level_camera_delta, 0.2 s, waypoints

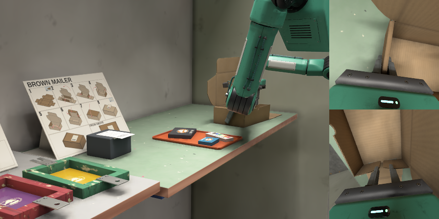R 449 335 2146, -1 100 3, -77 -3 64, 30. L 302 392 1965, -35 88 32, 65 -2 76, 14. Base. Camera 418, 0 17 99, 100 0 0

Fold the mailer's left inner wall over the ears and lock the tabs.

R503516498497500497499 L496516501501499502499 B500500500
